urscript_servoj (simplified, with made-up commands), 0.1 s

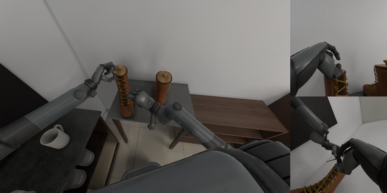R joints -12 36 -19 134 133 -8 -113, 477 -29 230, 78 55 -31, 11 37 92, 0, tips 17 40 108, 24 50 109, 6 44 66, -13 42 58. L joints 40 60 -48 114 107 9 -8, 618 15 298, 33 -86 -39, -62 12 -78, 3, tips 17 -32 108, 25 -60 109, 6 -44 75, -13 -40 67. Torso joints 634. Base. Camera 125 -21 630, 62 -17 -76, -27 -96 0
right: servoj([-0.2047, 0.6345, -0.3263, 2.3441, 2.3148, -0.1443, -1.9695])
right: rq_move(255)
right: set_thumb([0.017, 0.040, 0.108])
right: set_index([0.024, 0.050, 0.109])
right: set_middle([0.006, 0.044, 0.066])
right: set_ring([-0.013, 0.042, 0.058])
left: servoj([0.6932, 1.0388, -0.8384, 1.9947, 1.8612, 0.1569, -0.1475])
left: rq_move(246)
left: set_thumb([0.017, -0.032, 0.108])
left: set_index([0.025, -0.060, 0.109])
left: set_middle([0.006, -0.044, 0.075])
left: set_ring([-0.013, -0.040, 0.067])
set_torso([0.634])
set_base([0.000, 0.000, 0.0000])

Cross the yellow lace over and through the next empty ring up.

right: servoj([-0.2733, 0.5562, -0.3692, 2.3398, 2.2949, -0.0628, -1.9846])
right: set_thumb([0.018, 0.044, 0.106])
right: set_index([0.024, 0.046, 0.107])
left: servoj([0.6060, 1.0238, -0.8185, 2.0049, 1.7837, 0.2104, -0.1382])
left: rq_move(247)
left: set_thumb([0.018, -0.033, 0.108])
left: set_index([0.025, -0.061, 0.109])
set_base([0.000, 0.000, -0.0002])
